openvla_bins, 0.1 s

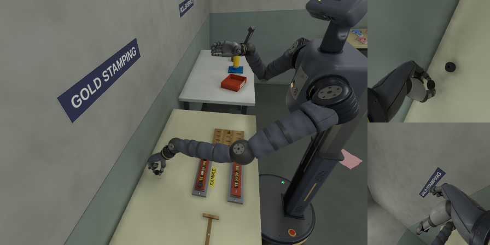R 197 -338 879, -29 50 -82, -94 -29 15, 96, tips 15 -12 123, 21 106 124, 4 106 125, -13 107 122, -28 104 102. L -143 259 1011, -12 94 33, 87 26 -42, 12, tips 15 -27 124, 15 -63 126, 6 -44 69, -10 -41 61, -21 -40 55. Base. Camera 1726, -9 -76 -65

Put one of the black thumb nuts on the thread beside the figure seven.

128 128 128 128 128 128 255 128 128 128 128 128 128 128 128 128 128 128 128 128 128 128 140 124 119 128 127 127 0 128 128 128 128 128 128 128 128 128 128 128 128 128 128 128 128 128 128
